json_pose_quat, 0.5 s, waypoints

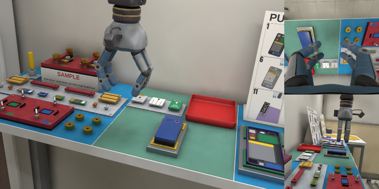R 735 -64 127, 0 1 -100, 0 100 1, 50, tips 18 -34 146, 18 31 146, -18 31 146, -18 -31 146. Camera 141 -288 391, 87 26 -41, 31 -95 6
{"arm": {"position": [0.735, -0.064, 0.127], "rotation": [0.000, 0.000, -1.000, -0.004], "gripper": 0.050, "thumb": [0.018, -0.034, 0.146], "index": [0.018, 0.031, 0.146], "middle": [-0.018, 0.031, 0.146], "ring": [-0.018, -0.031, 0.146]}}

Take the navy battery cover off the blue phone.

{"arm": {"position": [0.751, -0.181, 0.079], "rotation": [0.000, 0.000, -1.000, 0.000], "gripper": 0.051, "thumb": [0.018, -0.033, 0.147], "index": [0.018, 0.034, 0.146], "middle": [-0.018, 0.033, 0.147], "ring": [-0.018, -0.034, 0.147]}}
